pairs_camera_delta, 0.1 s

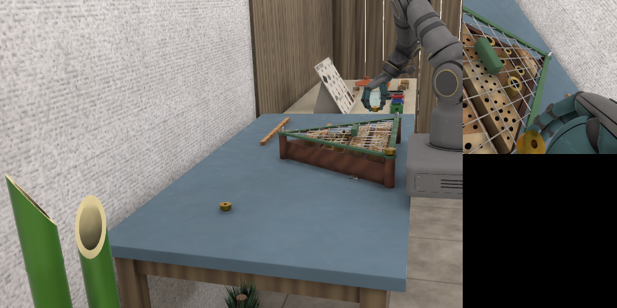R 478 -156 1624, 8 96 28, -100 6 8, 21, tips 13 22 105, 21 56 106, 5 55 105. Base. Camera 491, -8 -96 -28

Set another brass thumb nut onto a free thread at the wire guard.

position x=+70 y=-14 z=+31 rotation rx=-0.2 ry=-2.5 rz=-1.0 grip=-15 thumb thumb_x=+3 thumb_y=+21 thumb_z=-7 index index_x=-2 index_y=-13 index_z=-4 middle middle_x=+0 middle_y=-9 middle_z=-4
